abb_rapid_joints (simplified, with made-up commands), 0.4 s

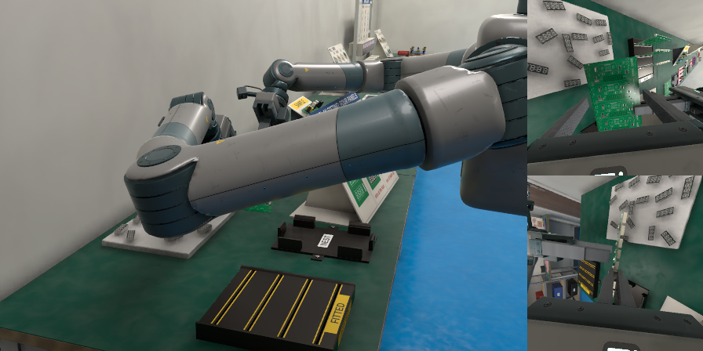R joints 75 44 -78 98 -65 64 35, 597 -90 152, -11 70 -71, 11 -70 -71, 8. L joints 71 33 -75 101 -92 54 -109, 631 -25 134, 11 -70 -71, 12 -70 71, 128. Torso joints 668. Base. Camera 26 980 516, 44 -85 -30, -89 -46 1
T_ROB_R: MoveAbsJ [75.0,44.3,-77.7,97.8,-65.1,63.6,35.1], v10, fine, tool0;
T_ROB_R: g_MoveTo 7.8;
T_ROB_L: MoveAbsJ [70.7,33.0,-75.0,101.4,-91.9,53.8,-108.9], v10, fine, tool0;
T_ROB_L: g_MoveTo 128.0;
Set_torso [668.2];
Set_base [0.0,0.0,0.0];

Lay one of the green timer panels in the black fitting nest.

T_ROB_R: MoveAbsJ [75.0,44.4,-77.7,97.8,-65.1,63.6,35.1], v10, fine, tool0;
T_ROB_R: g_MoveTo 0.0;
T_ROB_L: MoveAbsJ [69.1,30.6,-75.9,99.5,-94.4,52.0,-108.0], v80, fine, tool0;
Set_base [-0.1,0.0,0.0];
